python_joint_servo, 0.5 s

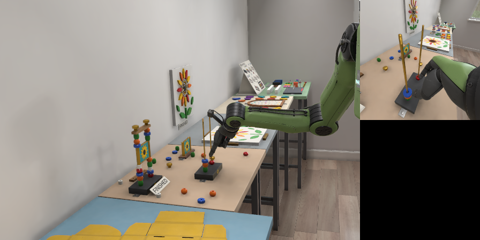R joints 6 41 94 -81 109, 504 -513 100, 47 -5 -88, -12 -99 -1, 22, tips 16 21 125, 15 72 126, 7 44 67, -10 41 60. Torso joints 754. Base. Camera 401 894 554, 15 -96 -22, -99 -14 -6
arm.servo_j([0.110, 0.709, 1.633, -1.409, 1.897])
arm.gripper.move(0.022)
arm.move_thumb(0.016, 0.021, 0.125)
arm.move_index(0.015, 0.072, 0.126)
arm.move_middle(0.007, 0.044, 0.067)
arm.move_ring(-0.010, 0.041, 0.060)
torso.move(0.754)
base.move(0.000, 0.000, 0.000)

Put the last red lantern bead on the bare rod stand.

arm.servo_j([0.111, 0.798, 1.492, -1.526, 2.154])
arm.gripper.move(0.027)
arm.move_thumb(0.015, 0.018, 0.125)
arm.move_index(0.015, 0.076, 0.126)
arm.move_middle(0.006, 0.044, 0.074)
arm.move_ring(-0.010, 0.040, 0.065)
